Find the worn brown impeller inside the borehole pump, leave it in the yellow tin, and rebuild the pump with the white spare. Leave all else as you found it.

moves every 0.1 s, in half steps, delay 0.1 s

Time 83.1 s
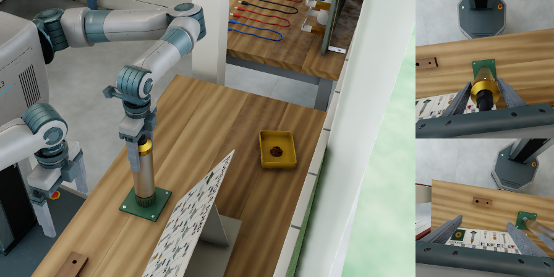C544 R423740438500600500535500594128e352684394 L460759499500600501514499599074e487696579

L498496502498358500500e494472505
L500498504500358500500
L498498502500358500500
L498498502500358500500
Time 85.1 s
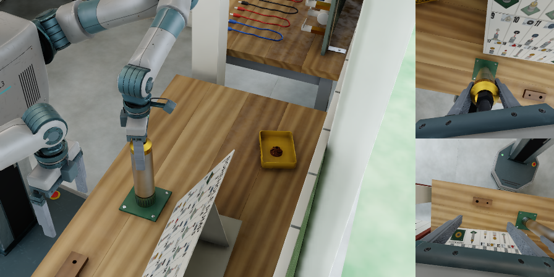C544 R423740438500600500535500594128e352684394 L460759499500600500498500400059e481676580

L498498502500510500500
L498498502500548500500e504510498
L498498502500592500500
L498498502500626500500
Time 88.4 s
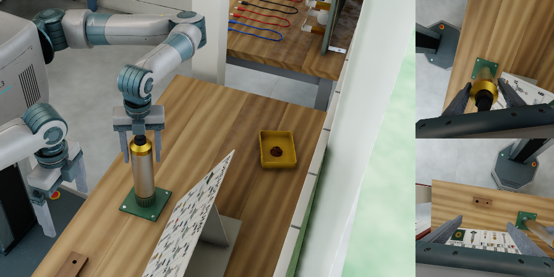C544 R423740438500600500535500594128e352684394 L460759499500600500600500508074e489704578

L496498502500474500500
L498498502500430500500
L498498502500388500500e498482504
L498498502500366500500
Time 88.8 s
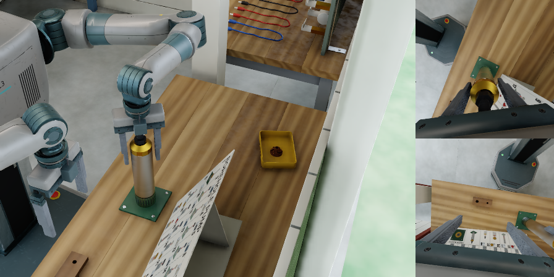C544 R423740438500600500535500594128e352684394 L460759499500600500592500539074e488703578

L498498504500360500500
L498498504500358500500e496476504
L498498504500358500500
L500498502500358500500
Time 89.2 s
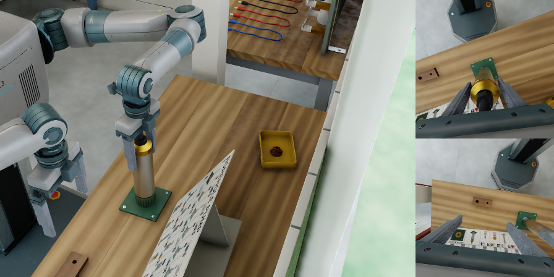C544 R423740438500600500535500594128e352684394 L460759500500600500534500594074e488698579

L500498502498358500500
L500498502500358500500e494474503
L498498502500356500500
L498498502500356500500
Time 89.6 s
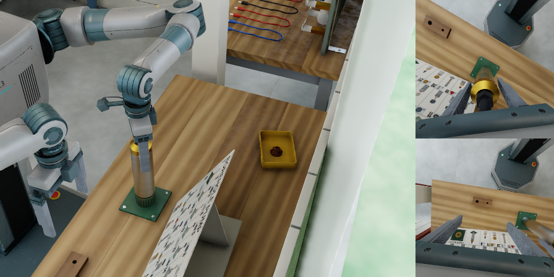C544 R423740438500600500535500594128e352684394 L460759499500600501453500588074e487694580

L498498502498358500500
L498498504498358500500e492470503
L498498504500358500500
L500498502500358500500
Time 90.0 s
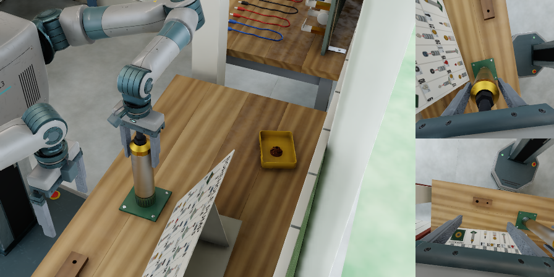C544 R423740438500600500535500594128e352684394 L460759500500600500403500524074e486688580

L498498502500358500500
L498498502500358500500e488466499
L498498502500356500500
L500498502500356498500
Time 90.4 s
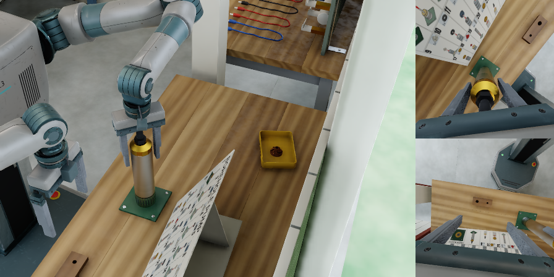C544 R423740438500600500535500594128e352684394 L460759499500600500417500444074e484683580

L500498502500358498500
L498498502500358500500
L498498504500382500500
L498498504500426500500
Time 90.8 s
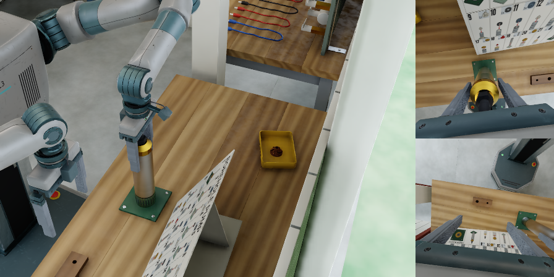C544 R423740438500600500535500594128e352684394 L460759499500600500484500401074e481677580

hold
hold
L500498502500500500474
hold
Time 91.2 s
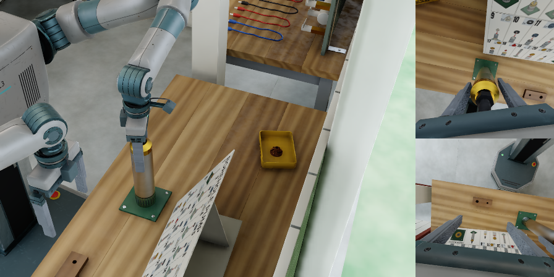C544 R423740438500600500535500594128e352684394 L460759499500600500498500400069e481676580

hold
hold
L498498502500526500500
L498498502500570500500e508518499
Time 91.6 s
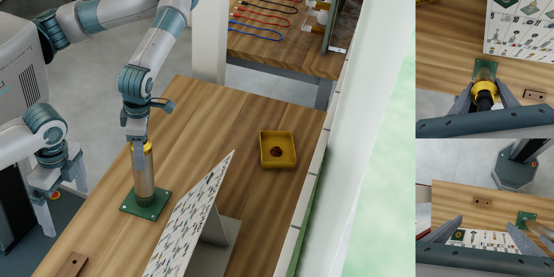C544 R423740438500600500535500594128e352684394 L460759499500600500491500400060e481676580

L498498502500612500500
L498498502500634500500
L498498502500640500500
L498498504500642500500e514538498
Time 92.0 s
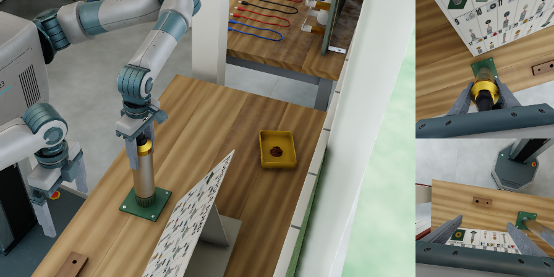C544 R423740438500600500535500594128e352684394 L460759499500600500432500427060e483682580

L498498504500642500500
L498498504500642500500
L498498504500642500500
L498498502500642500500e510534497
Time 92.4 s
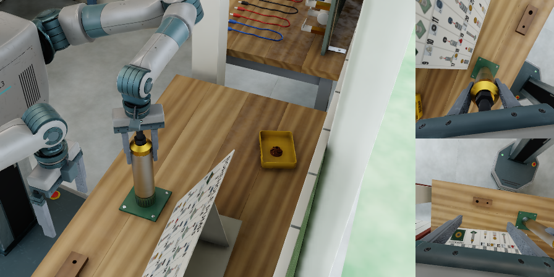C544 R423740438500600500535500594128e352684394 L460759499500600500401500512060e485688580

L498498502500642500500
L500498502500642500500
L500498504500642500500
L500498504500642500500e508530499
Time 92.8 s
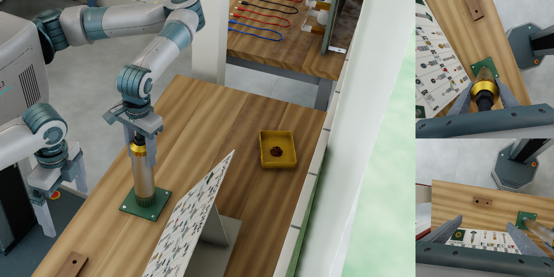C544 R423740438500600500535500594128e352684394 L460759499500600500434500575060e487693580

L500496504500642500500
L500496502500642500500
L500496502500642500500
L500496502500642500500e504524496
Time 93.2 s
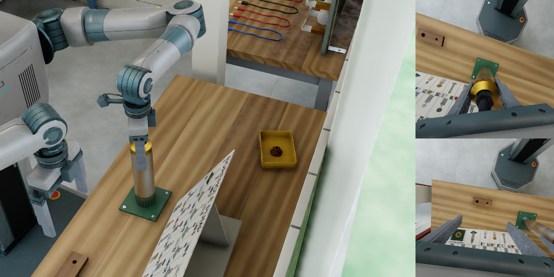C544 R423740438500600500535500594128e352684394 L460759499500600500512500599060e488698579

L500496502500642500500
L500496502500642500500
L500496502500642500500
L500496502500644500500e504524496
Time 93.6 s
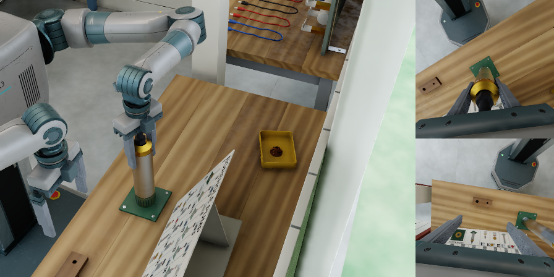C544 R423740438500600500535500594128e352684394 L460759499500600500581500558060e488702579

L500496502500618500500
L500496502500574500500
hold
hold
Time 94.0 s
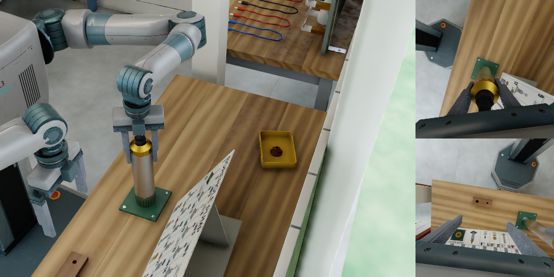C544 R423740438500600500535500594128e352684394 L460759499500600500600500509060e489704578

hold
hold
L500496502500500500514
hold
hold
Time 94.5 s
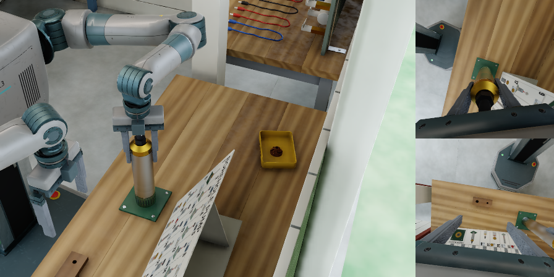C544 R423740438500600500535500594128e352684394 L460759499500600500600500508074e489704578

hold
L496498502500474500500
L498498502500430500500
L498498502500388500500
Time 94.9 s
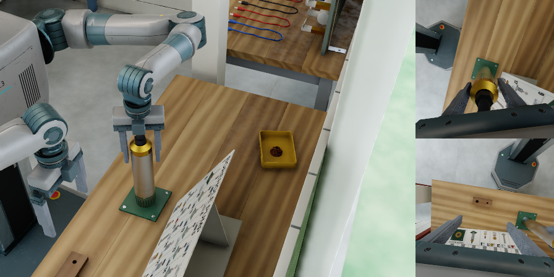C544 R423740438500600500535500594128e352684394 L460759499500600500599500515074e489704578

L498498502500366500500e496476502
L498498504500358500500
L498498504500358500500
L498498504500358500500
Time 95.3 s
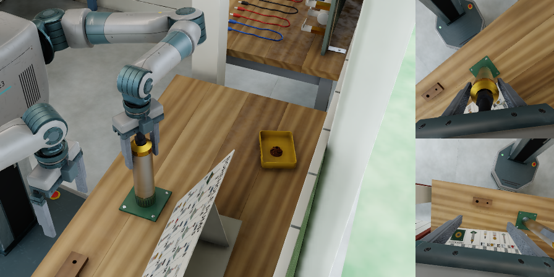C544 R423740438500600500535500594128e352684394 L460759499500600500561500579074e488700579

L500498502500358500500
L500498502500356500500e496476504
L498500502500356500500
L498498502498358500500
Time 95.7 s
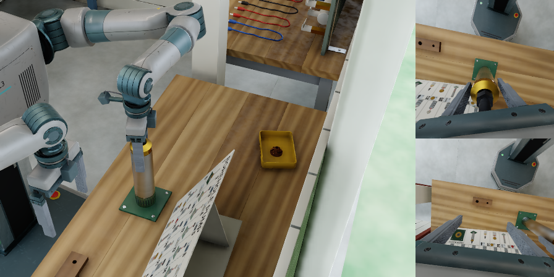C544 R423740438500600500535500594128e352684394 L460759499500600501482499598074e487695579

L498498502500358500500e494474503
L500498502500358498500
L500498502500358500500
L498498502500358500500e492470503
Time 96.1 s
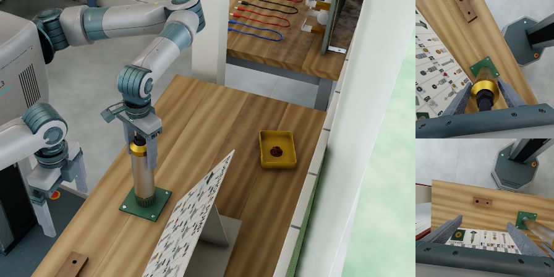C544 R423740438500600500535500594128e352684394 L460759499500600501415500553074e486690580

L498498504498358500500
L498498504500356498500
L498498504500358498500
L498498502500358500500e488466499
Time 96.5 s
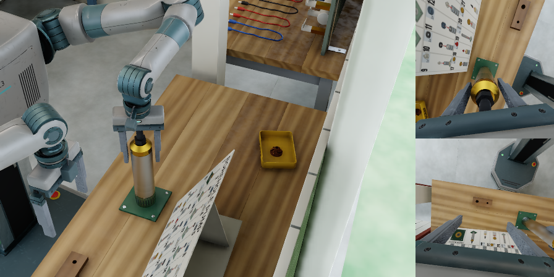C544 R423740438500600500535500594128e352684394 L460759500500600500404500472074e484685580

L500498502500358500500
L498498502498356500500
L498498502500358500500
L498498502500382500500
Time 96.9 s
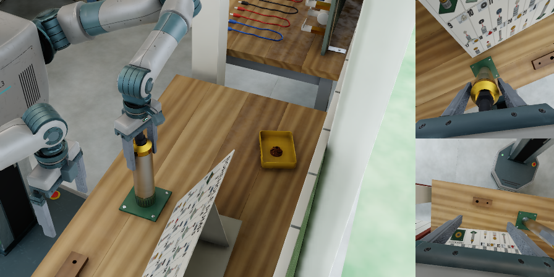C544 R423740438500600500535500594128e352684394 L460759499500600500457500410074e482679581

L500498502500428500500
hold
L500498502500492500500
L498498504500498500475
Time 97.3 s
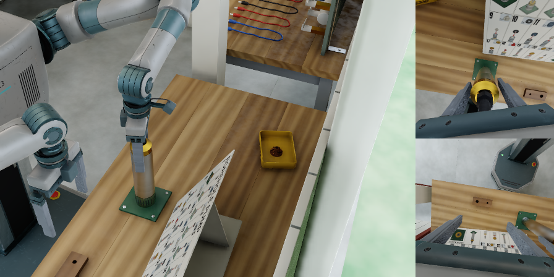C544 R423740438500600500535500594128e352684394 L460759499500600500497500400074e481677580

hold
hold
hold
L498498502500526500500e502504498
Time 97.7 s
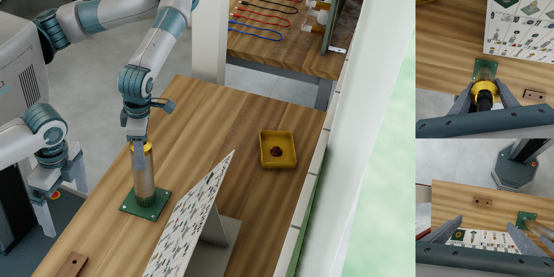C544 R423740438500600500535500594128e352684394 L460759499500600500498500400060e481676580

L498498502500570500500
L498498502500612500500
L498498502500634500500
L498498502500640500500
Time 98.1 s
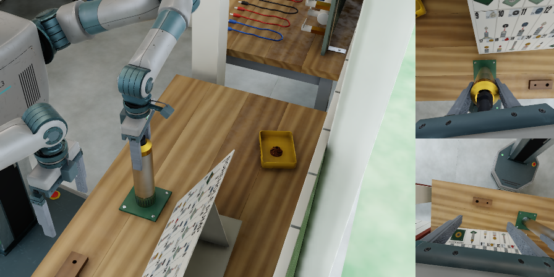C544 R423740438500600500535500594128e352684394 L460759499500600500457500409060e483680580

L498498504500642500500e514540498
L498498504500642500500
L498496504500642500500
L498496504500642500500e510532499
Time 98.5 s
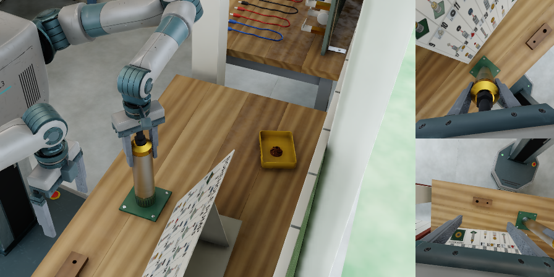C544 R423740438500600500535500594128e352684394 L460759499500600500404500470060e485687580

L498496504500642500500
L498496504500642500500
L500496504500642500500
L500496504500642500500e508530497
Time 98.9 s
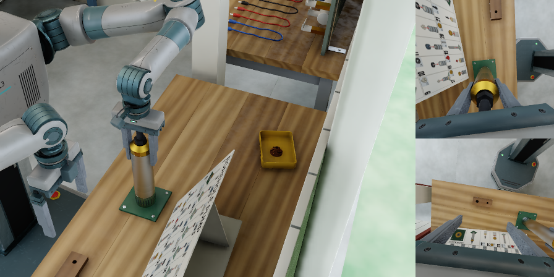C544 R423740438500600500535500594128e352684394 L460759499500600500414500551060e486692580

L500496504500644500500
L500496504500644500500
L500496502500642500500
L500496502500642500500e503524494
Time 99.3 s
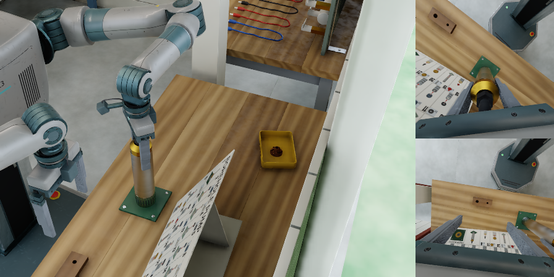C544 R423740438500600500535500594128e352684394 L460759499500600500481500598060e488697579

L500496502500642500500
L500496502500642500500
L500496502500642500500
L500496502500642500500
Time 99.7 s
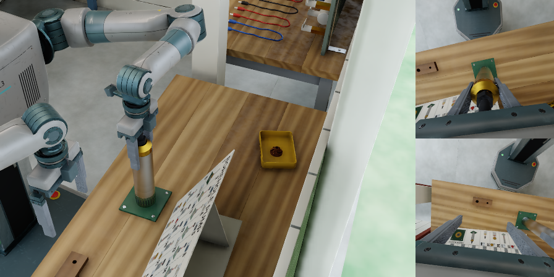C544 R423740438500600500535500594128e352684394 L460759499500600500560500580060e488701579

L500496502500642500500e501520492
L500496502500618500500
L500496502500576500500
L498496504
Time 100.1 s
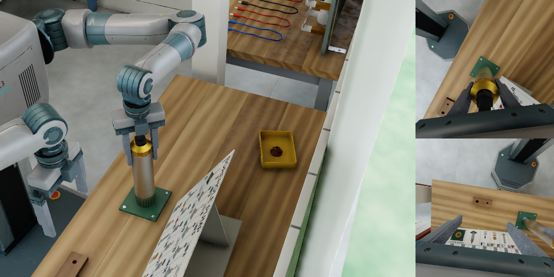C544 R423740438500600500535500594128e352684394 L460759499500600500598500519060e489704578

hold
hold
hold
L498496504500504500520
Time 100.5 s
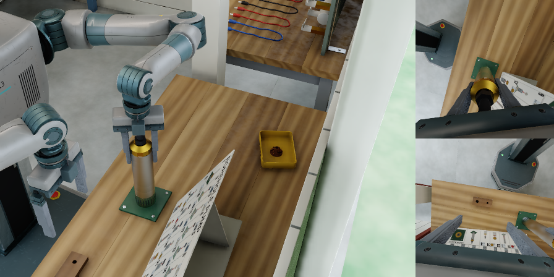C544 R423740438500600500535500594128e352684394 L460759499500600500600500510060e489704578

hold
hold
hold
L498488502500500500540
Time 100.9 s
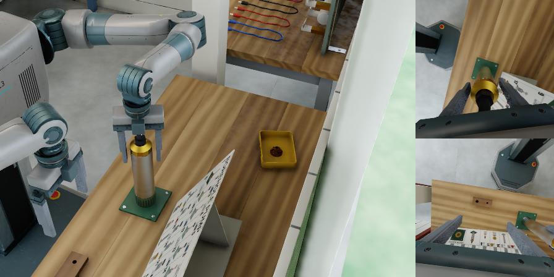C544 R423740439500600500535500594128e352684394 L460759500500600500600500508080e489704578

L498468502500498500540
L498436502500498500518
L498404502500496500500
L500380502500496500500e483424496
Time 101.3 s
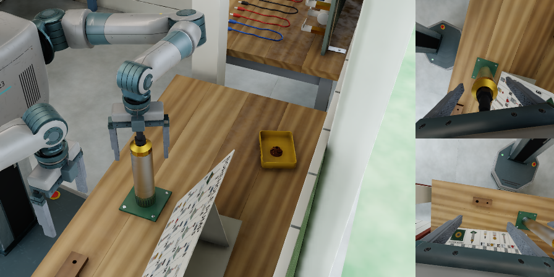C544 R423740438500600500535500594128e352684394 L460750499500600500600500510128e488699578

L498366504500494500500e474396503
L498368514500494500500e471394513
L497376530500494500500e475410527
L497402561500494500500e487444550
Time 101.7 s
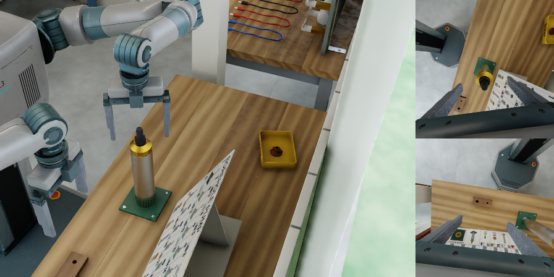C544 R423740438500600500535500594128e352684394 L460731500500600500599500512128e483682580

L496434595500494500500e497462581
L493464621500492500500e497466615
L491484638500492500500e494474633
L489494640500492500500e492488634
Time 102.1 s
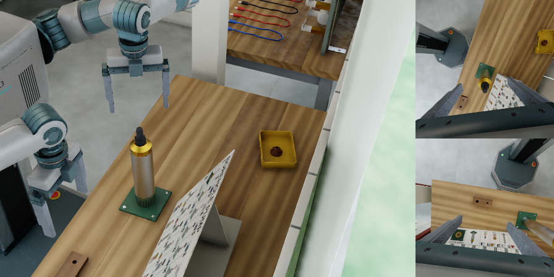C544 R423740438500600500535500594128e352684394 L459720515500600500599500516128e482675597

L491498636500494500500e494506627
L493500619502494502500e494514609
L494500595502496502500
L495500563
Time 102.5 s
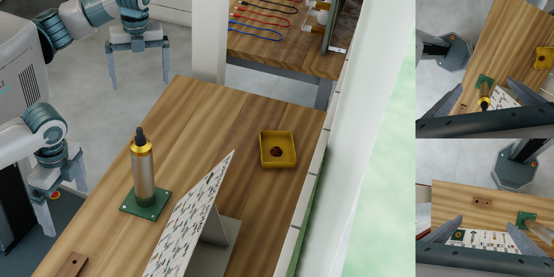C544 R423740439500600500535500594128e352684394 L458720537500600499598500520128e481676617

L496500533
hold
hold
L498498502
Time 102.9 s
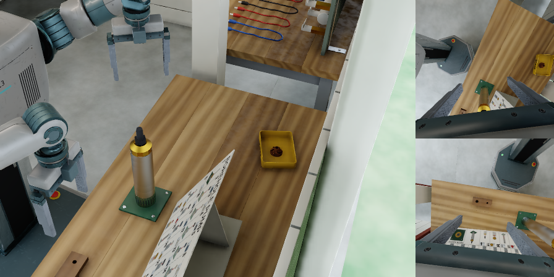C544 R423740439500600500535500594128e352684394 L458720543500600500598500521128e481677621

hold
hold
hold
hold
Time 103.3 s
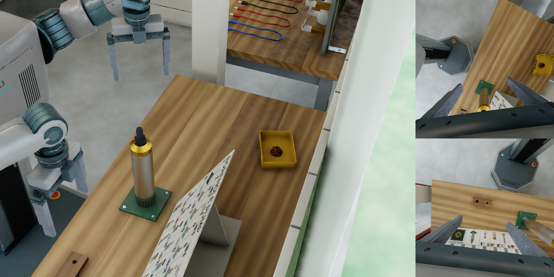C544 R423740439500600500535500594128e352684394 L458720543500600500598500521128e481677621

hold
hold
hold
hold
